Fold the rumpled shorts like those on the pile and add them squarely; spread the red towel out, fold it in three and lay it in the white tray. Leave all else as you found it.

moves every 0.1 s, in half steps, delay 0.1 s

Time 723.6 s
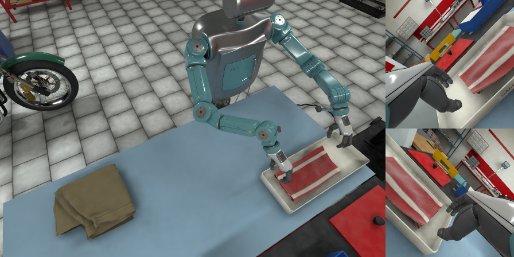C554 R588711342505600493555491417047t515516625i521577625m504578625e512681403 L665711383503600493463508592046t515484624i521422625m504422625e659680480

R495460512504498504500 L493460510504502502500e512478499
R495460514504496504500 L493460512504502502500
R493460514504498502500 L493460514504502500500
R493460516504498502500 L491460515504502502500
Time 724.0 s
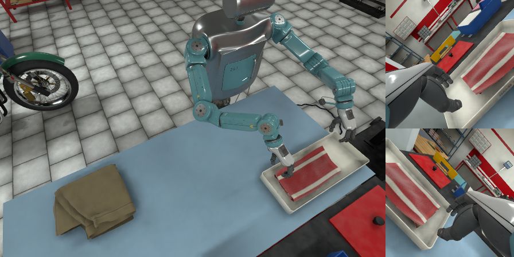C554 R587701345502600495557495418047t515516625i521577625m504578625e511677401 L663701385501600496464504593046t515484624i521422625m504422625e661675479

R493460518504498502500 L489460515504502502500
R493462520504498502500 L489462517504502502500
R493466520 L487466517504502500500
R495468518504500502500 L487470515504502500500
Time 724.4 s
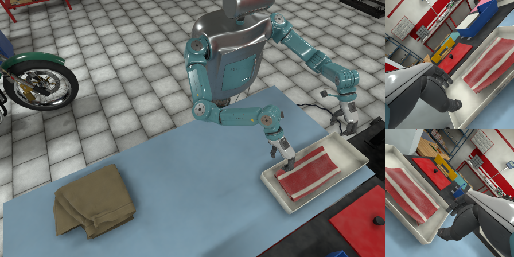C554 R585694349501600498558497418047t515516625i521577625m504578625e511675400 L661694388500600498466502594046t515484624i521422625m504422625e662673479

R497474516 L489474511
R499480512502498502500 L493482510502500502500
R498490506 L496490506
hold
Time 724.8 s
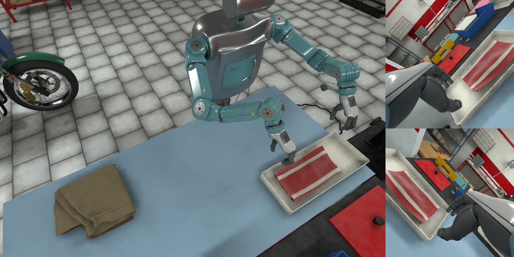C554 R584688352500600499558499419047t515516625i521577625m504578625e511673399 L659688391500600500466500594046t515484624i521422625m504422625e663671479

hold
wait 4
R502502502
hold
hold
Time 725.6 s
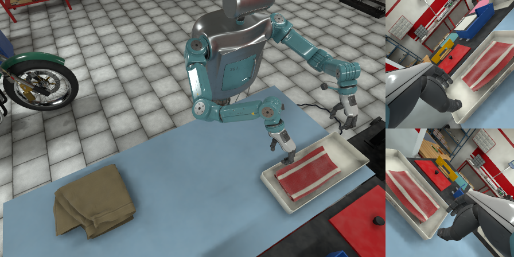C554 R584688352500600500558500419047t515516625i521577625m504578625e511673399 L659688391499600500466500594046t515484624i521422625m504422625e663670479

hold
R508504495t500506500i500494500m500495500 L499506490t500494500i500505500m500505500
R519512489500502498500t500511500i500489500m500489500 L495514480t500488500i500511500m500511500
R529520486498502498500t500512500i500488500m500489500 L494522470498498498500t500488500i500511500m500512500
